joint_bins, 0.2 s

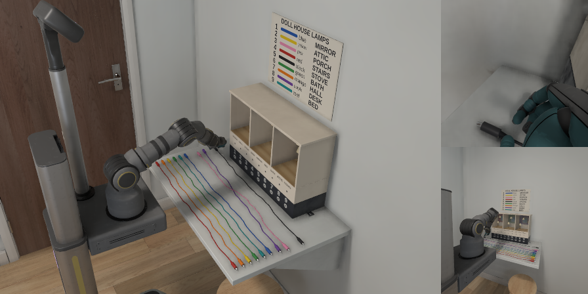R joints -3 68 38 75 -111 13 124, 602 332 33, 1 55 -83, 100 -3 0, 9, tips 14 24 91, 15 55 92, 5 37 63. Torso joints 558. Base. Camera -234 -1272 1189, 40 74 -54, 88 -47 0

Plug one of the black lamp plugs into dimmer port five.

118 136 123 113 140 126 118 30 128 128 128 128 128 128 128 128 128 128 128 128 128
